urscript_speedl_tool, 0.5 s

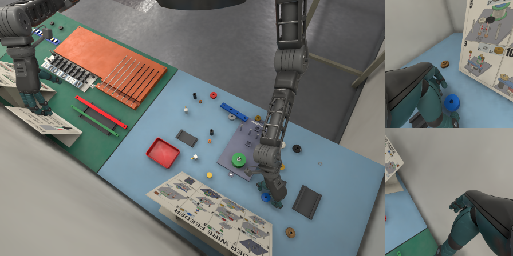R -507 563 379, 0 100 0, -6 0 -100, 96, tips 15 -12 123, 21 106 124, 4 106 125, -13 107 122. L 206 947 103, -16 98 -13, -60 1 80, 37, tips 15 -10 116, 16 -79 113, 6 -44 75, -10 -40 66. Base. Camera 974, -9 91 40, 100 10 0

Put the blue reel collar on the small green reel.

speedl(in_tool([0.000, 0.000, 0.000, 0.00, 0.00, 0.00]), a=5) # right
rq_move(0) # right
set_thumb([0.000, 0.000, 0.000]) # right
set_index([0.000, 0.000, 0.000]) # right
set_middle([0.000, 0.000, 0.000]) # right
set_ring([0.000, 0.000, 0.000]) # right
speedl(in_tool([-0.001, 0.000, 0.005, 0.00, 0.00, 0.00]), a=5) # left
rq_move(187) # left
set_thumb([0.001, -0.016, -0.011]) # left
set_index([0.000, 0.005, -0.001]) # left
set_middle([0.000, 0.000, -0.002]) # left
set_ring([0.000, 0.000, 0.000]) # left
set_base([0.000, 0.000, 0.000])
